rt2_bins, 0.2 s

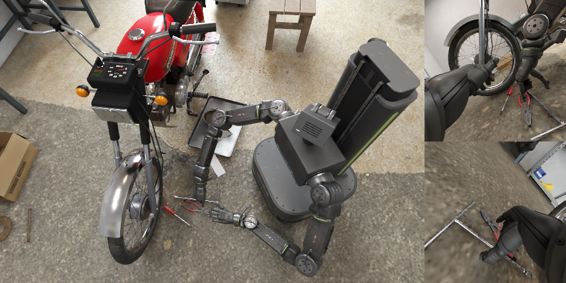R 537 -76 53, 0 0 -100, 44 90 0, 50, tips 13 -3 103, 12 83 106, 5 37 62, -8 34 55, -18 33 50. L 496 45 151, 45 -48 -76, -71 32 -62, 0, tips 54 -81 67, 19 -68 88, 4 -71 93, -11 -66 89, -27 -57 76. Base. Camera 525 388 1551, -9 -47 -88, -94 32 -7

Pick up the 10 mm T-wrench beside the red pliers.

0 128 128 128 128 128 128 147 128 134 121 128 123 122 128 128 128 128 128 128 128 128 128 128 128 128 128 128 128 255 128 128 128 128 128 128 128 128 128 128 128 128 128 128 128 128 128 128
